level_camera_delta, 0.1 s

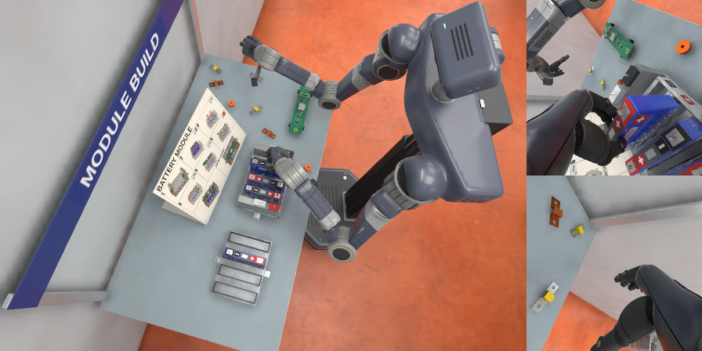R 30 1090 924, 32 77 56, -87 0 49, 96, tips 15 -13 123, 21 106 124, 4 106 125, -13 107 122, -28 104 102. L 83 1093 425, -46 89 2, -24 -11 -96, 21, tips 16 -29 124, 24 -66 125, 7 -65 125, -10 -42 56, -22 -42 51. Base. Camera 1244, 5 94 33, 100 -5 0

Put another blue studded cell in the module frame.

R500500500t500500500i500500500m500500500r500500500l500500500 L498507501500500500485t502470487i497516494m499516493r500500500l501500500 B500500500
